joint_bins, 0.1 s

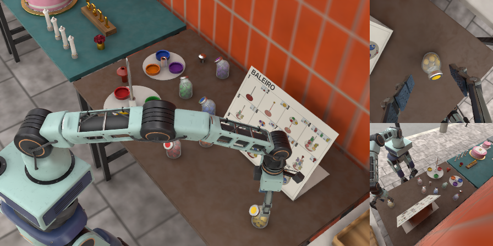R joints 65 68 19 52 -19 64 10, 386 -560 137, -1 1 -100, -86 -52 0, 80. Torso joints 406. Base. Camera -441 -831 1463, 54 38 -75, 57 -82 0

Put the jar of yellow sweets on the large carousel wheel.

128 129 128 127 128 128 128 147 128 128 128 128
